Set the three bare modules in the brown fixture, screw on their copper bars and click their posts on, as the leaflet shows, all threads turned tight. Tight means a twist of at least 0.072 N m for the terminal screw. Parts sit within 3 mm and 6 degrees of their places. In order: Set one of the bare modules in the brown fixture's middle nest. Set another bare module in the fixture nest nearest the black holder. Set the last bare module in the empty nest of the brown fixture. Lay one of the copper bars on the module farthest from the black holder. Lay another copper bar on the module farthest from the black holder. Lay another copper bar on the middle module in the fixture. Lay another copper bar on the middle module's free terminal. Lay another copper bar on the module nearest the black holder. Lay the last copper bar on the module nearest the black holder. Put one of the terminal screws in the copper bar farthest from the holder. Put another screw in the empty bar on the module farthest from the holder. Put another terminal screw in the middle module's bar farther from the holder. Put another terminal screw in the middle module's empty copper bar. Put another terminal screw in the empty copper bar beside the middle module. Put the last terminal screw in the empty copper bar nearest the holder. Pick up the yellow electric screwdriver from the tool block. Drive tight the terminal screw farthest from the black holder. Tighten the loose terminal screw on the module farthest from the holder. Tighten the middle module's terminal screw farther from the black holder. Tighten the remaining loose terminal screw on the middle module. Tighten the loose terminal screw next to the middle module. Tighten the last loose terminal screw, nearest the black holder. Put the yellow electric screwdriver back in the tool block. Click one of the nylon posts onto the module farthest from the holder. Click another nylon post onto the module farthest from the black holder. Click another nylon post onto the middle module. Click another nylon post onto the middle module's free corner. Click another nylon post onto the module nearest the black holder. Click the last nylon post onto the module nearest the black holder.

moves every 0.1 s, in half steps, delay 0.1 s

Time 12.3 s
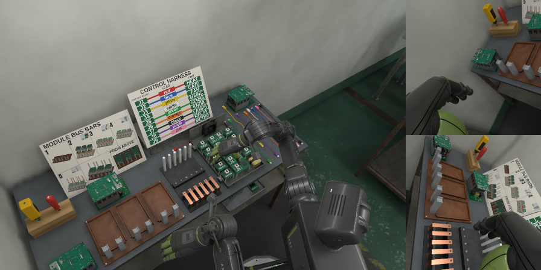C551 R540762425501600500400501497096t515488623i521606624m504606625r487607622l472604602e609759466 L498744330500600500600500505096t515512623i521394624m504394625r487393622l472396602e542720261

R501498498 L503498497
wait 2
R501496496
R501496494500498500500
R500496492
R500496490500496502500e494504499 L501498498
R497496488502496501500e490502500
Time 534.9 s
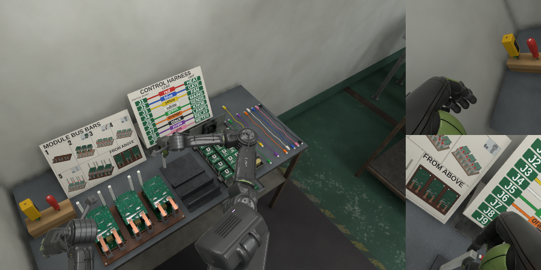C551 R470794456500600500443500582000t516537624i516558625m507545563r490542556l478542551e562749445 L407740329500600500599500487065t515494624i521413625m504413625r487413622l472410609e448715253

R492424434e469468501
R485434429e461458501
R483452436
R483476446
R485496464
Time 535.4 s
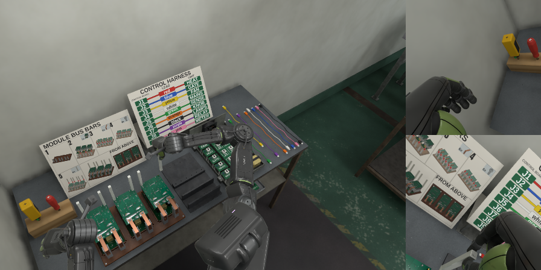C551 R468776440500600500444500583000t516537623i516558625m507545563r490542556l478542551e554741445 L407740329500600500599500487065t515494624i521413625m504413625r487413622l472410609e448715253

R485506479
hold
hold
hold
R501498496502500501500
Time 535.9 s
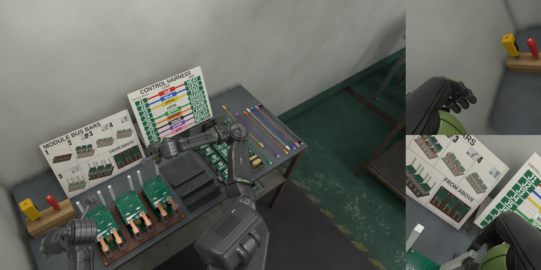C551 R465777435500600500444500583000t516537623i516558625m507545563r490542556l478542551e550738445 L407740329500600500599500487065t515494624i521413625m504413625r487413622l472410609e448715254

R502498493505500503500
R504500493505502505500
R504502493505502505500
R503504497505502503500
R504506499
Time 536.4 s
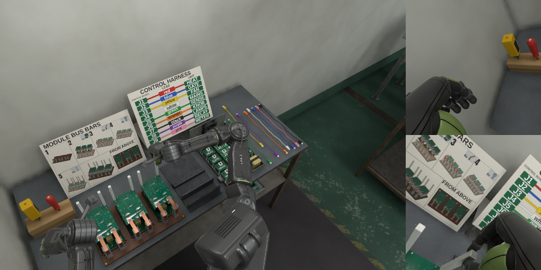C551 R465778434497600504444495583000t516537623i516558625m507545563r490542556l478542551e550739445 L407740329500600500599500487065t515494624i521413625m504413625r487413622l472410609e448715253

R502506500
R502504500
hold
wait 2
R501500498
R502504500
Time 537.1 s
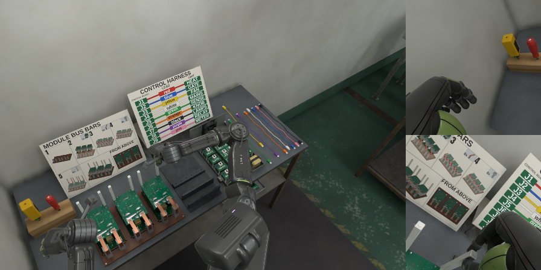C551 R465779435497600504445495583000t516537623i516558625m507545563r490542556l478542551e550739445 L407740329500600500599500487065t515494624i521413625m504413625r487413622l472410609e448715254

R502506501
R502506501
R502506500
R501506498
R501506496
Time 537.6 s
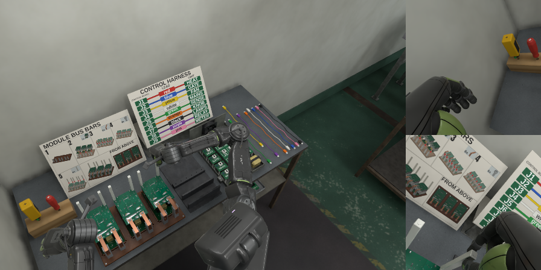C551 R465781436497600504445495583000t516537623i516558625m507545563r490542556l478542551e551740445 L407740329500600500599500487065t515494624i521413625m504413625r487413622l472410609e448715254

hold
R501500498
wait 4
R501498496
hold
Rt501508498i501492498
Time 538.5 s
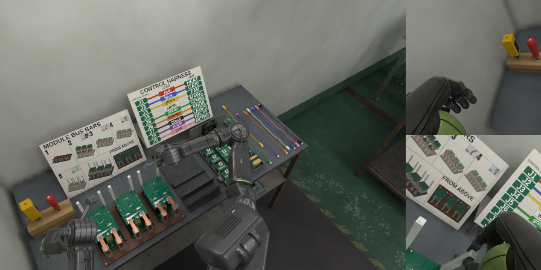C551 R465783435497600504445495583000t516537624i516558625m507545563r490542556l478542551e551741445 L407740329500600500599500487065t515494624i521413625m504413625r487413622l472410609e448715254

Rt500503499i500497499
R501498498t500499500i500501500
Rt500497500i500503500
Rt500495500i500505500
Rt500496500
Rt500496500m500500502r500499502l500499501
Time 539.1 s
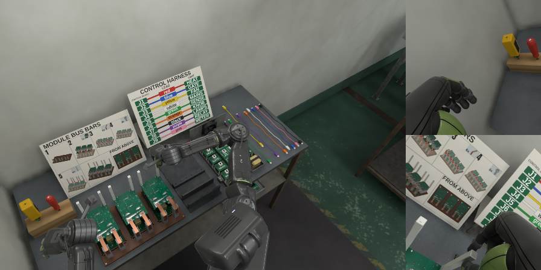C551 R465783435497600504445495583004t515534624i516561625m507545563r490542556l478542551e551741445 L407740329500600500599500487065t515494624i521413625m504413625r487413622l472410609e448715254

Rt500497500i499502500m500497504r500497503l501497503
Rm500500505r500498506l500498505
Rt500498500m500498506r500499504
Ri500501500m500501507r500500503l500500502
Rr500500502l501500502
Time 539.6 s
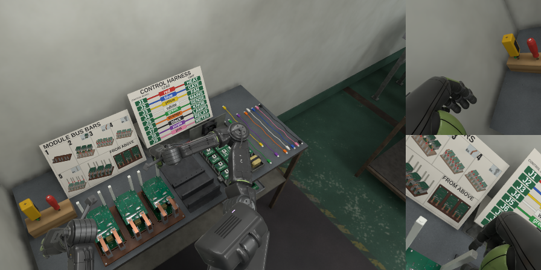C551 R465783435497600504445495583010t515529624i515565625m507543569r490540562l478539556e551741445 L407740329500600500599500487065t515494624i521413625m504413625r487413622l472410609e448715254

Rr500500502
Rm500500502r500500502
Rr500500502l500500502
R503496497r500500502
R503488497l500500502
R501476498
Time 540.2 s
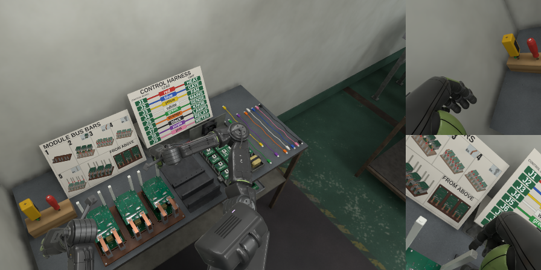C551 R465783435497600504445495583011t515529624i515566625m507543574r490540565l479539558e551741445 L407740329500600500599500487065t515494624i521413625m504413625r487413622l472410609e448715254

R501462496
R504456491
R512468481
R516490473
R513506478
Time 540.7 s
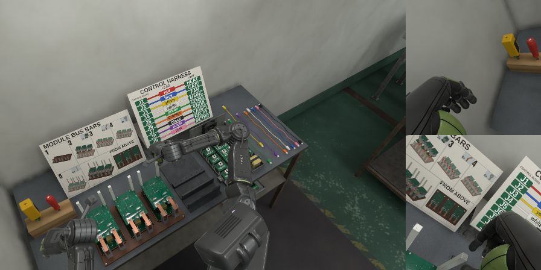C551 R467775433497600505445494583011t515529624i515566625m507543574r490540566l479539559e551739445 L407740329500600500599500487065t515494624i521413625m504413625r487413622l472410609e448715254

R506514490
R501516496
R501514498
R503514497t500499501
R503516497
